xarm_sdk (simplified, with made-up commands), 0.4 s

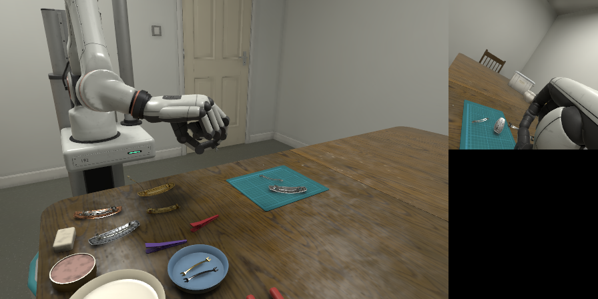R 564 228 133, 20 51 -84, 40 74 54, 0, tips 24 59 154, 27 74 156, 9 63 91, -14 60 82, -31 59 74. Camera 1123 -87 368, -80 48 -35, 51 86 2
arm.set_servo_cartesian([563.8, 228.1, 132.7, 147.0, -3.4, 153.5])
arm.set_gripper_position(0)
arm.move_thumb(24.4, 58.9, 154.3)
arm.move_index(26.6, 74.2, 155.9)
arm.move_middle(9.4, 63.4, 91.4)
arm.move_ring(-14.0, 59.5, 81.7)
arm.move_little(-30.8, 58.9, 74.3)

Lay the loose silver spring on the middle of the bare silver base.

arm.set_servo_cartesian([579.0, 150.9, 141.3, 142.4, -9.4, 138.5])
arm.move_thumb(24.8, 61.4, 153.0)
arm.move_index(26.7, 72.9, 155.2)
arm.move_middle(9.3, 63.2, 91.6)
arm.move_ring(-14.4, 59.2, 81.9)
arm.move_little(-30.3, 58.7, 74.7)
